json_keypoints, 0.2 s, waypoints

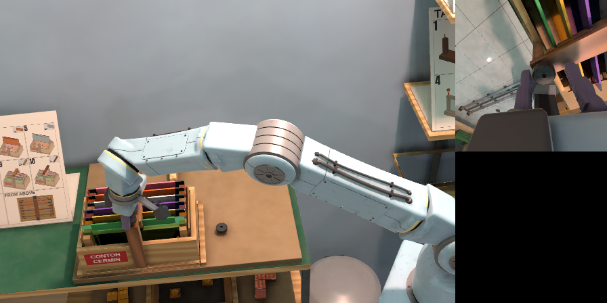R 733 184 200, 14 4 -99, 24 -97 0, 44. Base. Camera 40 873 1218, 39 -64 -66, -88 -46 -7
{"arm": {"points": [716.9, 179.9, 318.6, 725.4, 215.2, 199.8, 740.7, 153.0, 199.7]}, "base": [0.0, 0.0, 0.000]}

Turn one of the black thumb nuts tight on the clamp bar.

{"arm": {"points": [716.5, 176.7, 316.6, 720.4, 212.8, 197.8, 743.7, 153.1, 197.7]}, "base": [0.1, 0.0, 0.000]}
